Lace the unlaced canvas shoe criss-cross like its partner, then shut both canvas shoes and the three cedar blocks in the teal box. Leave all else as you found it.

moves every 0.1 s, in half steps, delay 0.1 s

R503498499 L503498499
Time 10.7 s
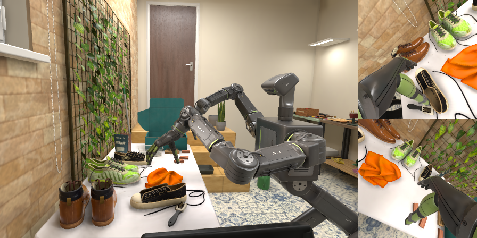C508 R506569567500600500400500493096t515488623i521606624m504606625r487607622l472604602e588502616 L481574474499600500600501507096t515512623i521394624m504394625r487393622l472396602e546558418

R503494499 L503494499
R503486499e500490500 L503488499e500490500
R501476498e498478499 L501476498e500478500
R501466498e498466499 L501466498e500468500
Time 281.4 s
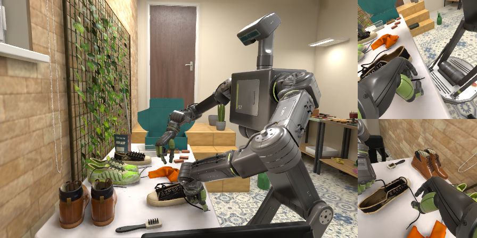C508 R484581495516596479420501441005t515532625i515561625m507543574r490541565l479539559e519535593 L524612451534594503508500400008t517469607i518437608m506457574r490460566l479461560e555533379

L459506514502536549500
R502498501 L471514509500526536500
L488520504500514519500
L500522500t500495500i500505501e496506507
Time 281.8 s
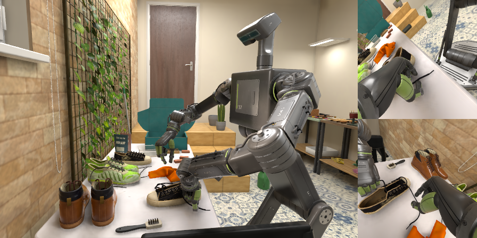C508 R484581495516596479420501441005t515532625i515561625m507543574r490541565l479539559e519535593 L515615453503600500483500401008t517469607i518437608m506457574r490460566l479461560e553534381

L503514499
Lt500496500i500504501
Li501505501
Lt500499500
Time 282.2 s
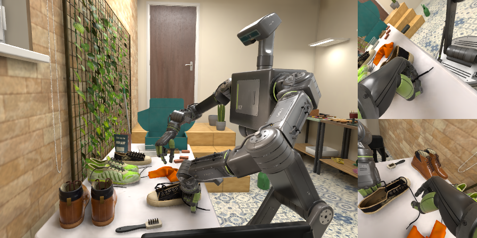C508 R484581495516596479420500441005t515532625i515561625m507543574r490541565l479539559e519535593 L514617454500600500481500402001t518465607i518441608m506457574r490460566l479461560e552535382

Lt500499500i501505500
Lt500498500i500505500
Lt500497500
L506504496t500497500i500504500
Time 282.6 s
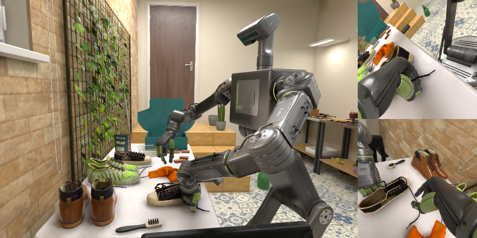C508 R484581495516596479420501441005t515532625i515561625m507543574r490541565l479539559e519535593 L514617454500600500481500402000t518463606i519446607m506457574r490460566l479461560e552535382

Lt500496500
Lt500495499i501504499
Lt500498498i500502499r500500499
Lt501495497i501505498m500500498r500500497l500500498
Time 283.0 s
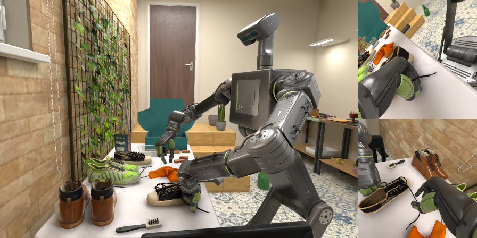C508 R484581495516596479420500441005t515532625i515561625m507543574r490541565l479539559e519535593 L514617454500600500481500402000t517462607i519447608m506457574r490460566l479461560e552535382

Lt501493496i501507497m500500497l500500497
Lm500500497r500500497
Lm500500497r499500497l501500497
Lm500500497
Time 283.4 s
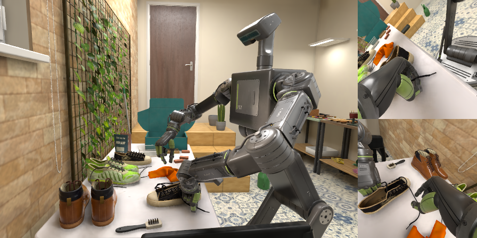C508 R484581495516596479420501441005t515532625i515561625m507543574r490541565l479539559e519535593 L514617454500600500481500402000t518462606i519447607m506457571r491460563l479461557e552535382

Lm500500497r500500497l501499498
Lm500500497r500500497l500500498
Lm500500497l500500498
L503500497m500500497r500499497l500500498
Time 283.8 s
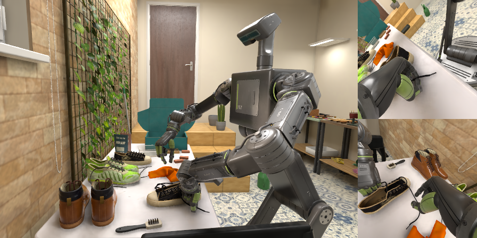C508 R484581495516596479420501441005t515532625i515561625m507543574r490541565l479539559e519535593 L514617454500600500481500402000t518462606i519447607m506457568r490460560l479460554e552535382

L503496497m500500497l500499498
L503494497i501506497
L503488499m500499498r500499499l500499499
L503480499l500499499
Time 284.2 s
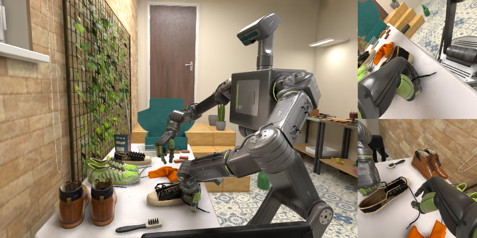C508 R484581495516596479420501441005t515532625i515561625m507543574r490541565l479539559e519535593 L514617453500600500481500402000t518462607i519447608m506457564r490459557l479460552e552535381

L502476501m500499499r499499499
L502482501r499499499l500499499
hold
Lr500499499
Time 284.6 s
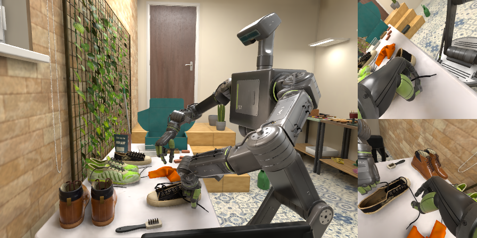C508 R484581495516596479420501441005t515532625i515561625m507543574r490541565l479539559e519535593 L514613454500600500481500402000t518462607i519447608m506455563r490458556l478459551e552533380

hold
hold
hold
L501464498
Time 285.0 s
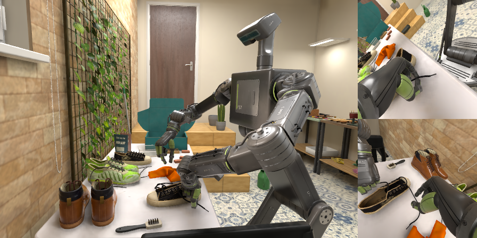C508 R484581495516596479420501441005t515532625i515561625m507543574r490541565l479539559e519535593 L514613453500600500481500402000t518462607i519447608m506455563r490457556l478458550e552533380

L495430496501496503500
L474420485506478508500
L454424474508458513500e531460460
L438426464511444518500e538460458
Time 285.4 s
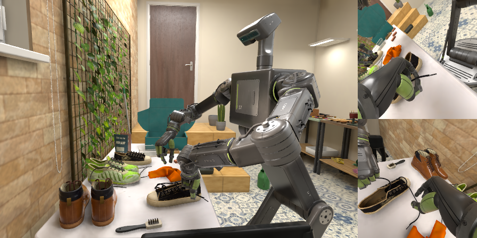C508 R484581495516596479420501441005t515532625i515561625m507543574r490541565l479539559e519535593 L512602452497600502488501401000t518462607i519447608m506455563r490457556l478458550e554528376

L429426461514438522500e538464462
L428428458514436522500e536472470
L425424460514434522500e531478477
L426426462514434522500e526494486
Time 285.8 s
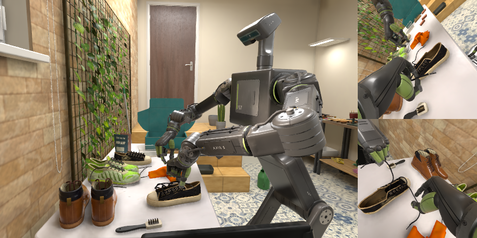C508 R484581495516596479420501441005t515532625i515561625m507543574r490541565l479539559e519535593 L496586444481598506531512406000t518462607i519447608m506455563r490457556l478458550e562520368

L429430465512436521500e525524496
L443450474509438522500e527570513
R501500496498504499500 L462478483507438522500e526596530
R503506473497528490500 L493520502502442520500
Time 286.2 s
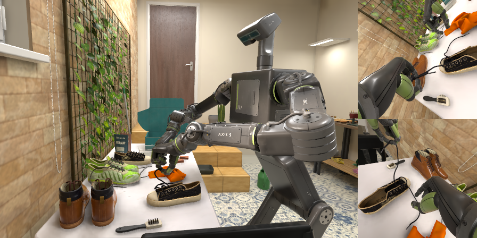C508 R484581495516596479420501441005t515532625i515561625m507543574r490541565l479539559e519535593 L480572438464593502567527431000t517462607i519447608m506455563r490457556l478458550e568525367

R502512450494552481500 L518554521498450518500
R500522437493560478500 L533576532494450519500
R500536437493558478500 L542586538494448519500
R501544441492554480500 L536574538495460515500
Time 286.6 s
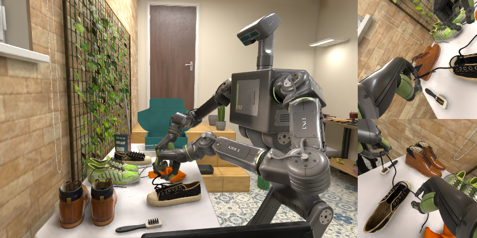C508 R484584486519593470406509468005t515532625i515561625m507543574r490541565l479539559e518546582 L481580440453587486584539461000t517462607i519447608m506455563r490457556l478458550e575549379

R504550446493550483500 L519558536495476509500
R502536463496534488500 L508534526497488503500
R501514485499514496500 L505514510
R501500498
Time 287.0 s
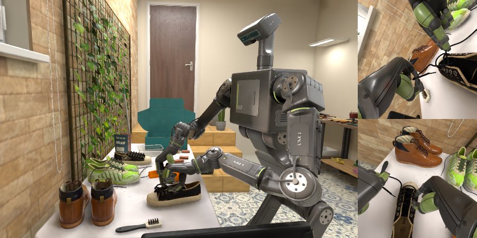C508 R484594474519589459402521501005t515532625i515561625m507543574r490541565l479539559e522558567 L485592447451583475587545478000t517462607i519447608m506455563r490457556l478458550e580564394

hold
hold
hold
hold
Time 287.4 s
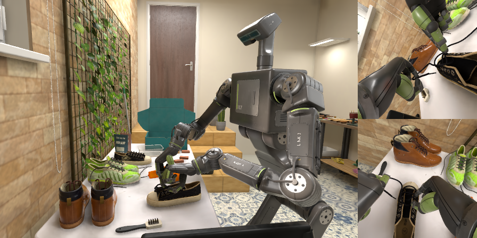C508 R484594474518589459402521502005t515532625i515561625m507543574r490541565l479539559e522559566 L485592447451583474587544478000t517462607i519447608m506455563r490457556l478458550e581564395

hold
hold
R528492497511486504500 L489504501513504494500
R557486494525474506500 L480510502523508489500
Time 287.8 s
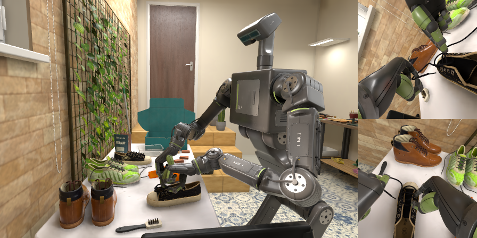C508 R484594474518589459402521502005t515532625i515561625m507543574r490541565l479539559e522559566 L485592447451583474587544478000t517462607i519447608m506455563r490457556l478458550e581564395

R562488492529470508500 L485506499518506491500
R552498490523474506500
R530514491514484503500
R512528489
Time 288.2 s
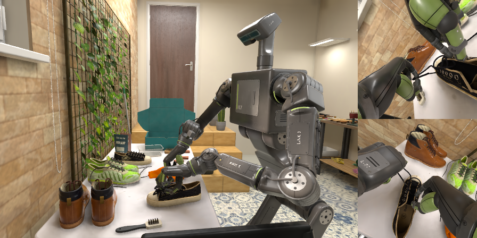C508 R495593473520596479402517486005t515532625i515561625m507543574r490541565l479539559e519558562 L482594447455588486589541479000t517462607i519447608m506455563r490457556l478458550e579562393

R495530490
R484522490
R473512491
R467506491499504504500e490494492 L502498501
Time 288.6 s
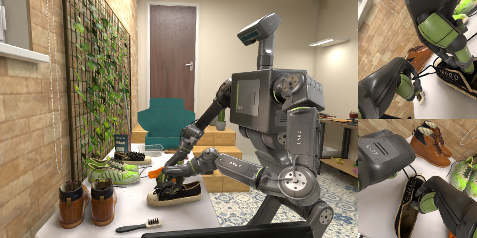C508 R495599471520596482403518484005t515532625i515561625m507543574r490541565l479539559e519560559 L483594447455588486589541479000t517462607i519447608m506455563r490457556l478458550e579562393

R473504491492514518500e505506498
R486502491485524531500e526520498
R498500487489518526500
R500498481494508511500
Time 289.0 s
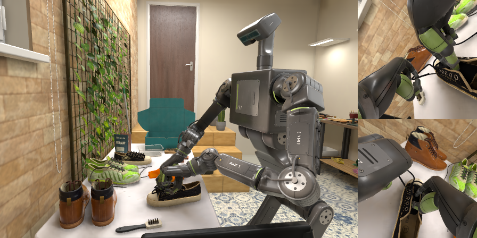C508 R489600469507597476400506493005t515532625i515561625m507543574r490541565l479539559e521561558 L483594447455588486589541479000t517462607i519447608m506455563r490457556l478458550e579562393

R501500485
hold
hold
hold
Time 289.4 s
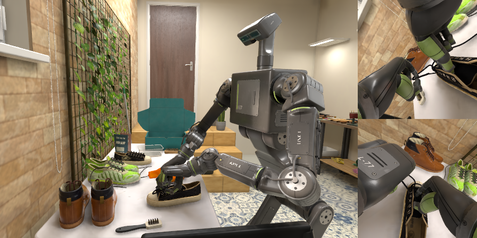C508 R488600466502596474400501496005t515532625i515561625m507543574r490541565l479539559e522562556 L483594447455588485589541479000t517462607i519447608m506455563r490457556l478458550e579562393

hold
hold
hold
hold
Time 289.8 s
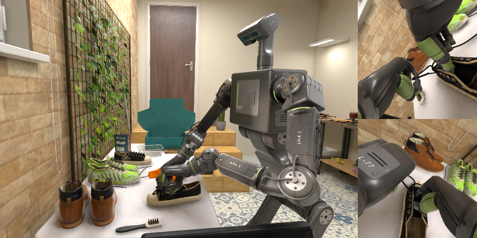C508 R488600466502596474400501496005t515532625i515561625m507543574r490541565l479539559e522562556 L483594447455588486589541479000t517462607i519447608m506455563r490457556l478458550e579562393

hold
hold
R503484510t500500499
R505470516502500501500t500506499i500495500
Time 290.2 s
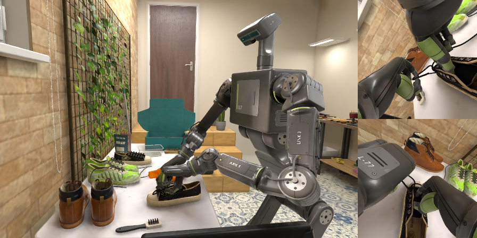C508 R488600466502596474400501496005t515532625i515561625m507543574r490541565l479539559e522562556 L483594447455588486589541479000t517462607i519447608m506455563r490457556l478458550e579562393

R513468517506494496500t500505500
R519474517510486489500t500503500i501495500
R525482515516480484500t500503500i501495500
R526492511518480485500t500504500i501495500
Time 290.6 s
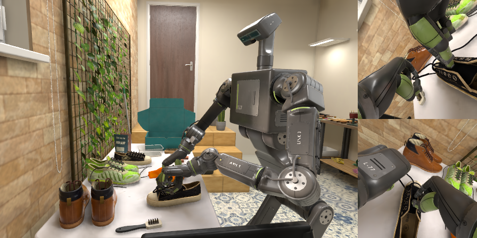C508 R491595469507597478401505491000t515537624i516557626m507543574r490541565l479539559e520560558 L483594447455588486589541479000t517462607i519447608m506455563r490457556l478458550e579562393

R520506505512488489500i500495500
R513518500t500503500
R505524498t500503500
R498522495t500507498i501492497m500500499
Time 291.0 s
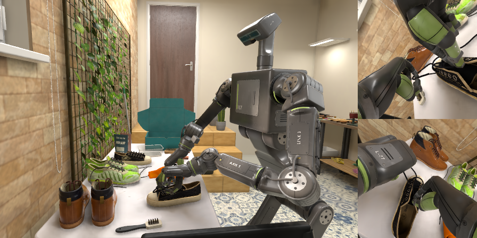C508 R495596471516598487402514483000t515539624i516553626m506543574r490541565l479539559e518559557 L483594447455588486589541479000t517462607i519447608m506455563r490457556l478458550e579562393

R485514493t501513495i502485494m500500497r500500497l500500497
R477508492t500506498i501493498l501500497
R473504491t501504499i501495499m500500497r500500497e485490493
R472502490t501506498i501492497m500500497r500500497l500500498
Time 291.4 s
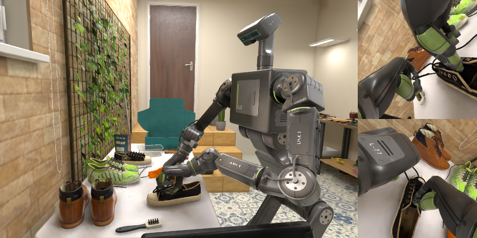C508 R492600470516598487403514483000t515541624i517551625m507544572r490541563l479540557e518560556 L483594447455588486589541479000t517462607i519447608m506455563r490457556l478458550e579562393

R471502492t502513495i503486494m500500497l500500498
R475502492497500501500t502518493i503484493
R491500495494504504500t502513495i501492496m500499500r500500501l501500500
R506496500490510509500t501502499i498503500m500500504r500500502l500500502
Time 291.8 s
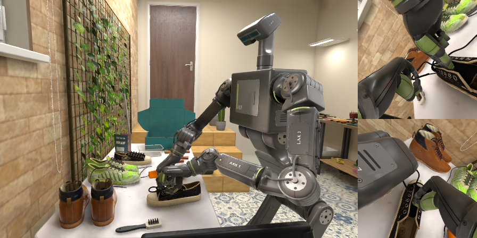C508 R486601468516598487402514483000t514539625i519547624m507544569r490541561l479540555e516558554 L483594447455588485589541479000t517462607i519447608m506455563r490457556l478458550e579562393

R514496503490514511500t501493500i498512501m500500506r500500504l500500503
R514496503490514511500t501492500r500501503l500500503
R511496498490514511500r500500502
R508498496490512511500i499505500r500500502l500500502
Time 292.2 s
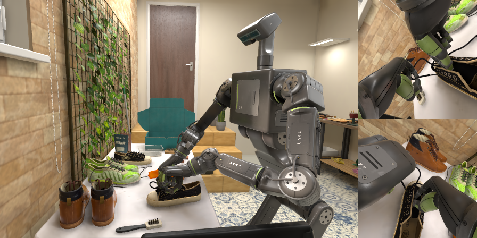C508 R488600467507597479401506491000t515535624i516557625m507543574r490541564l479539558e520561556 L483594447455588486589541479000t517462607i519447608m506455563r490457556l478458550e579562393

R506498496i499504500
R504498499497502501500
R502498501t500499501
hold
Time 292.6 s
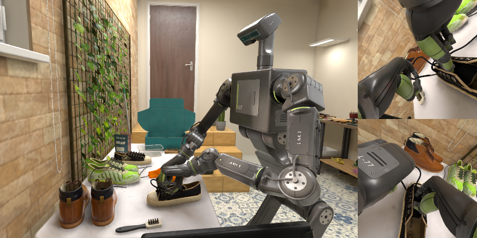C508 R488600466501597474400500496005t515533624i515562625m507543575r490541566l478539560e523563556 L483594447455588486589541479000t517462607i519447608m506455563r490457556l478458550e579562393

hold
hold
hold
Ri499500500 L503498503
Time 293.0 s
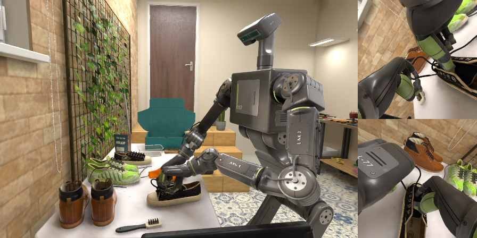C508 R488600466502597474400501496006t515532625i515562625m507543575r490541566l478539560e523563556 L483594447455588485589541479000t517462607i519447608m506455563r490457556l478458550e579562393

L506498508
L507500511e496500501
Rt500500499 L506500508
Ri500499500 L503498503
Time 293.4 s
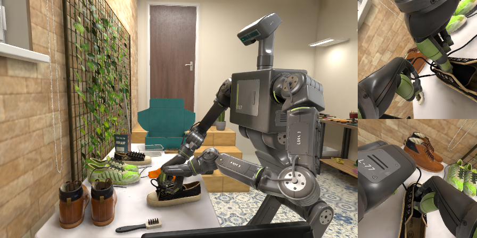C508 R488600466502597474400501496005t515532625i515562625m507543575r490541566l478539560e523563556 L483594449455588486589541479000t517462607i519447608m506455563r490457556l478458550e578562393

hold
hold
hold
Rt500500501i500501500
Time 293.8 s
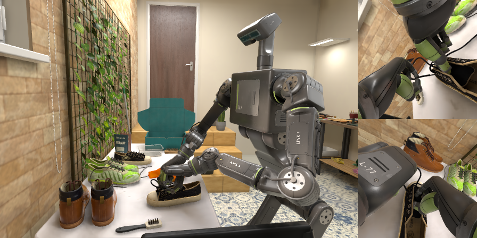C508 R488600466502597474400501496005t515532624i515561625m507543575r490541566l478539560e523563556 L484594449455588486589541479000t517462607i519447608m506455563r490457556l478458550e578562393

hold
hold
hold
L503500503
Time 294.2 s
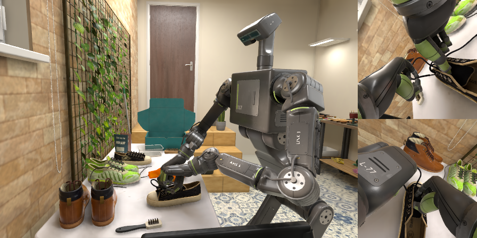C508 R488600466502597474400501496005t515532625i516561625m507543575r490541566l478539560e523563556 L484594449455588486589541479000t517462607i519447608m506455563r490457556l478458550e578562393

L502502505
L502504507
L502504507
L501504509
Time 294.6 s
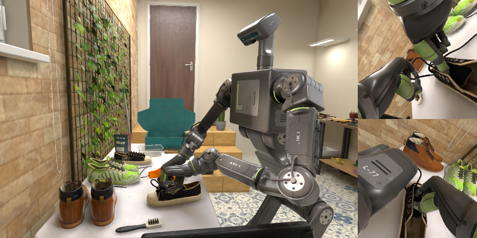C508 R488600466502597474400501496005t515532625i516561625m507543575r490541566l478539560e523563556 L484595450455588486589541479000t517462607i519447608m506455563r490457556l478458550e578563394

L501506509502500501500
L501510504516502497500
L500512500529504495500
L499514497536504493500
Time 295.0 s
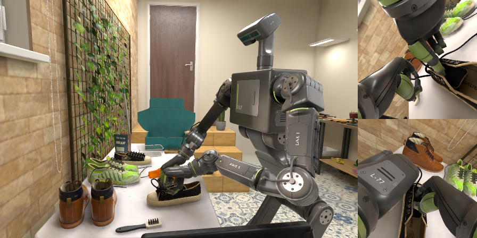C508 R488600466502597474400501496005t515532625i516561625m507543575r490541566l478539560e523563556 L484597452456589490589541481000t517462607i519447608m506455563r490457556l478458550e579563394

L500516500538504494500
L499516497538504494500
L500514500536504493500
L502510507527502496500
